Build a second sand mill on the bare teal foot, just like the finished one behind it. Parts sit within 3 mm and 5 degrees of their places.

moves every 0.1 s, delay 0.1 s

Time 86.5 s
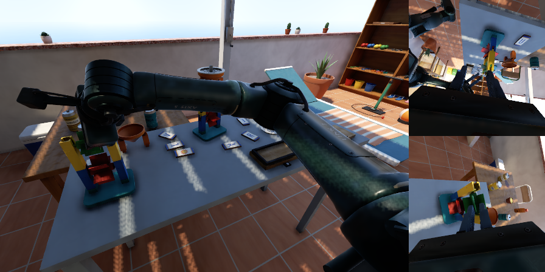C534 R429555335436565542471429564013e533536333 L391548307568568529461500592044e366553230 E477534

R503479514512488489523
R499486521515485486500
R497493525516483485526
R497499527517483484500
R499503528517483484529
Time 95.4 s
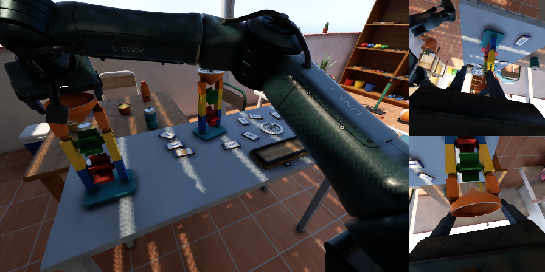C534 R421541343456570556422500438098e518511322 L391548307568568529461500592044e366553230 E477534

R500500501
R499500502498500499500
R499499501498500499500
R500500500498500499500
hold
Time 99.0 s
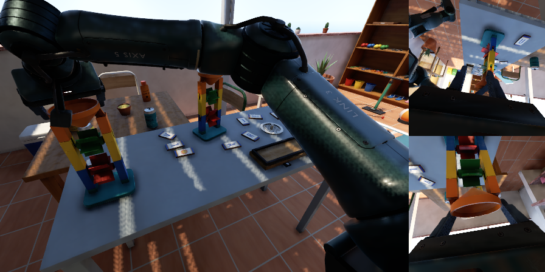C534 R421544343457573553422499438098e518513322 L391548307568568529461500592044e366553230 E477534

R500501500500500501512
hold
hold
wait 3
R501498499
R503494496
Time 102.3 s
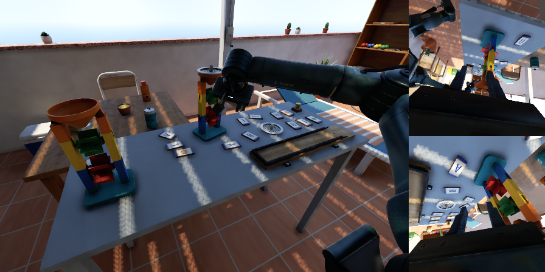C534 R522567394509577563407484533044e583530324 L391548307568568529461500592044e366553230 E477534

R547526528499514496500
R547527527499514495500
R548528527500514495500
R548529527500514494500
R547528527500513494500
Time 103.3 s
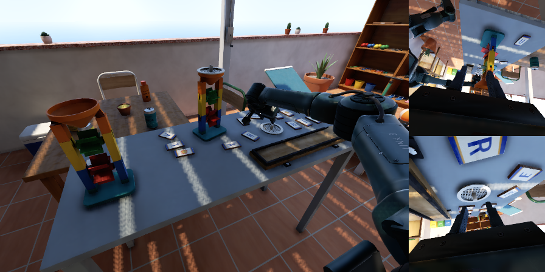C534 R569595421549573547431499573041e575542329 L391548307568568529461500592044e366553230 E477534

hold
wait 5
R499500500
hold
hold
hold
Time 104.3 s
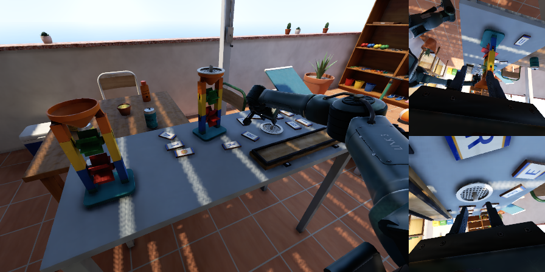C534 R571597422551572547433500574041e574543330 L391548307568568529461500592044e366553230 E477534

R501505502
R502511504
R506516506
R511518508
R513519509
R511518510
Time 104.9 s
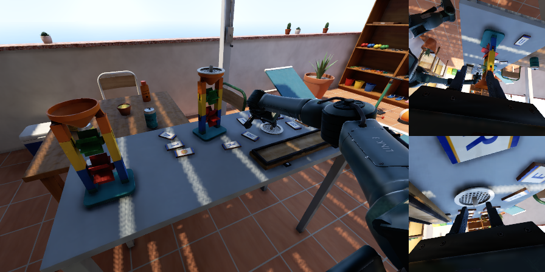C534 R574602425551572546433500574041e571547331 L391548307568568529461500592044e366553230 E477534

R509514509
R507510507
R505506504
R502503502
hold
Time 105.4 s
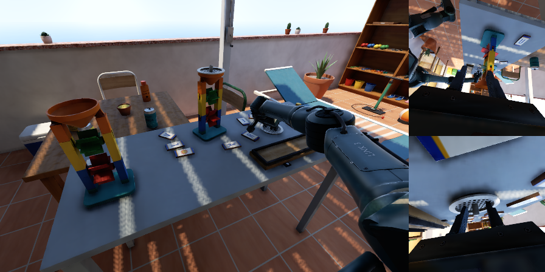C534 R578609429551572546433500574041e565552332 L391548307568568529461500592044e366553230 E477534

hold
R500502500500500500460
hold
hold
hold
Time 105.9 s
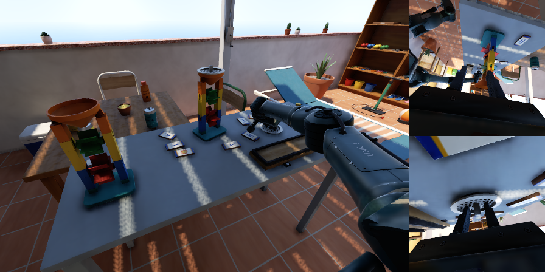C534 R578609429551572547433500574027e565552332 L391548307568568529461500592044e367553230 E477534

hold
hold
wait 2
R499498501
R496494501
R491483498500498501500
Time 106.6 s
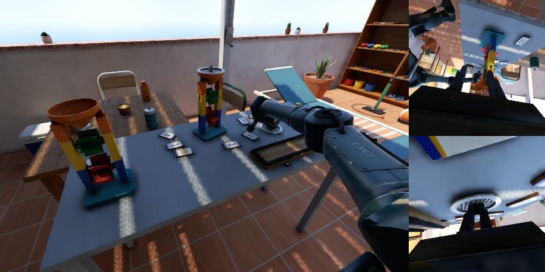C534 R578609429551572547433500574013e564552332 L391548307568568529461500592044e366553230 E477534

R485473493499496502500
R477466486499494503500
R466464481498491503500
R459464478498489503500e522475490
R455465476498488504500
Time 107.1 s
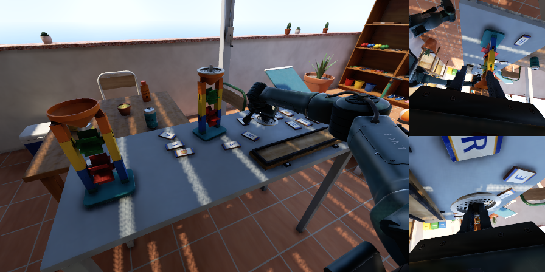C534 R565593423543575551425498566013e574543329 L391548307568568529461500592044e366553230 E477534

R454467475498487504500
R453467474497487504500
R452468474498487503500
R451469474498486503500
R450469473498485503500
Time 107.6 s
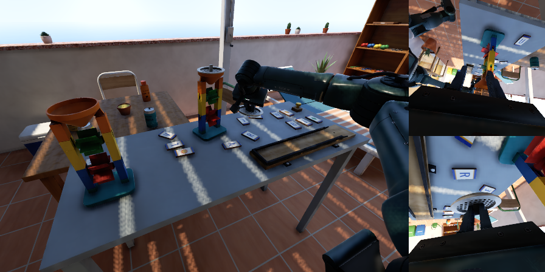C534 R541575410525579557412495546013e580533326 L391548307568568529461500592044e367553230 E477534

R450469473499485503500
R449471473499486503500
R448471472499485502500
R447472472500484502500
R448473471500484502500
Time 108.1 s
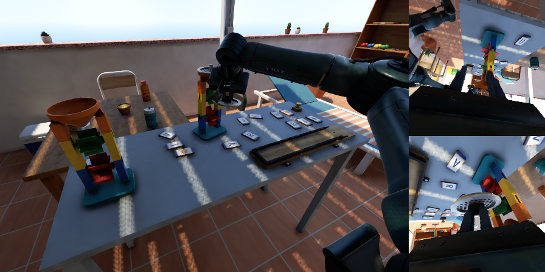C534 R514559395505580559403491521013e577526326 L391548307568568529461500592044e367553230 E477534

R448474471500484501500e481484503
R447476471501484501500e478483503
R446477470502484501500
R447479470502484501500
R447479471502483500500
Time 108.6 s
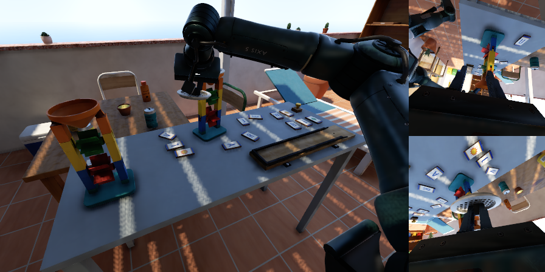C534 R486547379486579560401489491013e566519328 L391548307568568529461500592044e366553230 E477534

R448480471502483500500
R447482470502484500500
R446484469503484500500
R445485469504483500500
R445485468504482499500
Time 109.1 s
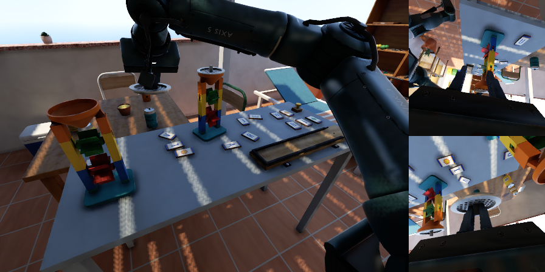C534 R457537363469577556408490461013e549514328 L391548307568568529461500592044e366553230 E477534

R445487468505482499500
R445489468505483499500
R449493470505484499500
R455498474504486500500
R467505481503489500500
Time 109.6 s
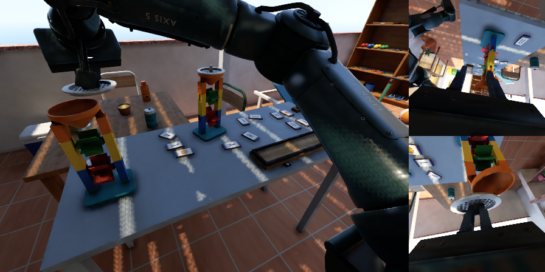C534 R429531347454573550424497435013e529510324 L391548307568568529461500592044e367553230 E477534

R479510488502493500500
R490511495
R497509499501499500500
R500505500
R501502500
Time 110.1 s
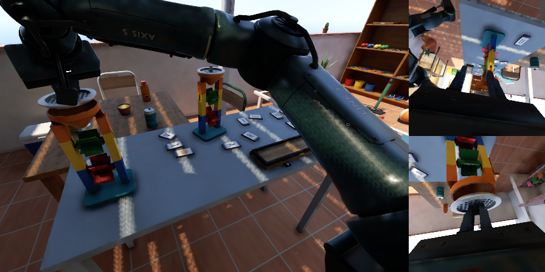C534 R421536342449572548430499428013e522512323 L391548307568568529461500592044e366553230 E477534

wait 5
R501500500
hold
hold
hold
R500501500
R500502500
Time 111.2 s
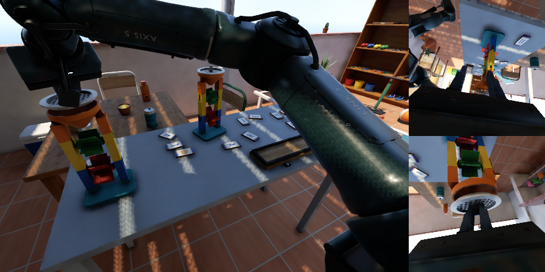C534 R422536342449572548430499428013e522512323 L391548307568568529461500592044e366553230 E477534

R500504499
R500505499
R501505499
R501505500
R500504500
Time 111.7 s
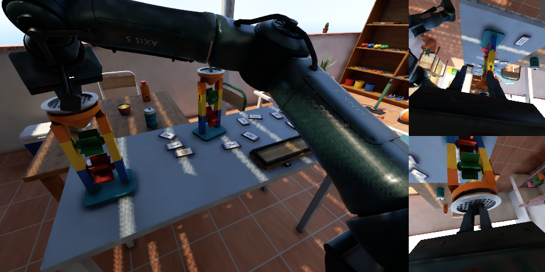C534 R422538342449572548430499428013e522513324 L391548307568568529461500592044e367553230 E477534

R499504500
R500504499
R500506499
R500507500
R499508500498500499500
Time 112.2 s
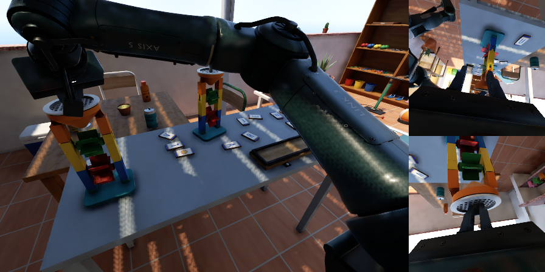C534 R422539342449571549430500428013e523513324 L391548307568568529461500592044e366553230 E477534

hold
hold
R500507499
hold
hold
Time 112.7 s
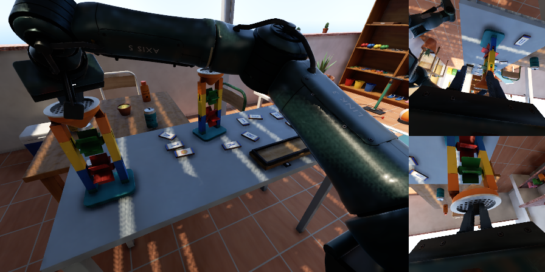C534 R422541342449572548430499428013e523514324 L391548307568568529461500592044e366553230 E477534

hold
hold
hold
hold
R500500500
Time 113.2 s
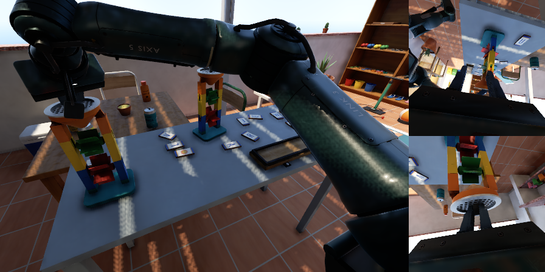C534 R422541342450572548430499428013e522514325 L391548307568568529461500592044e366553230 E477534

hold
hold
hold
R500500500500500500519
hold
hold
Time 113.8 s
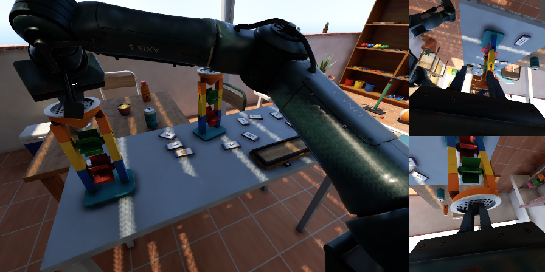C534 R422541342450572548430499428016e523514324 L391548307568568529461500592044e366553230 E477534

hold
hold
hold
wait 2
R501498499
R503494497500500501500
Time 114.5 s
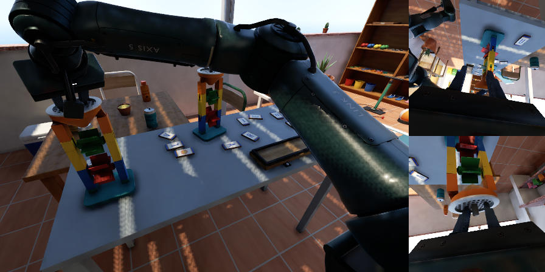C534 R422541342450572548430499428032e523514324 L391548307568568529461500592044e366553230 E477534

R506487494
R510482492
R513477490
R516475492
R522478498
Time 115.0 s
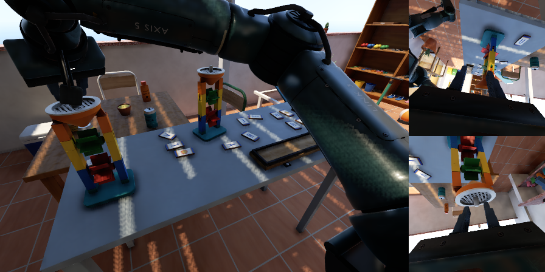C534 R427532338449571548430498428032e526510324 L391548307568568529461500592044e367553230 E477534

R529486506
R537496515
R542504523
R545509527
R545510528
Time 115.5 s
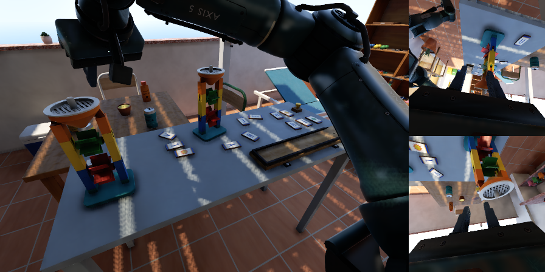C534 R445528345449571548430498428032e541510327 L391548307568568529461500592044e366553230 E477534

R542510525
R537508522
R526506516
R516504510
R507502504
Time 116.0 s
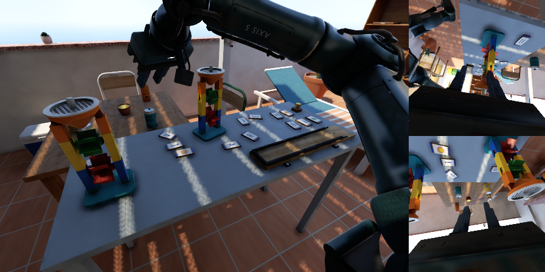C534 R463532355449571548430498428032e561517328 L391548307568568529461500592044e366553230 E477534

hold
hold
hold
hold
hold
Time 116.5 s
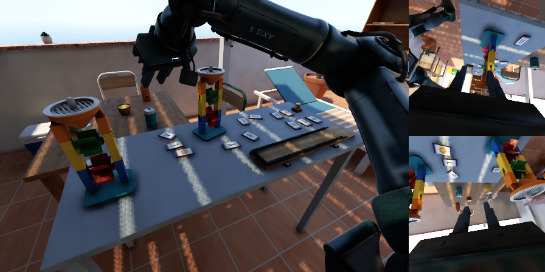C534 R464533356449571548430498428032e563518328 L391548307568568529461500592044e366553230 E477534

hold
hold
hold
hold
hold
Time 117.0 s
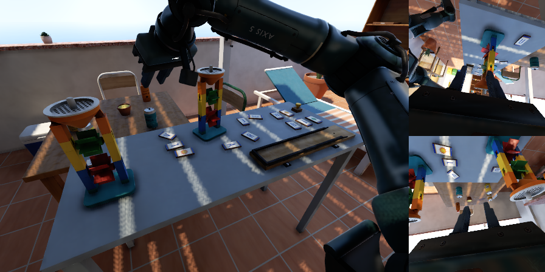C534 R464533356449571548430499428032e563518328 L391548307568568529461500592044e366553230 E477534

done
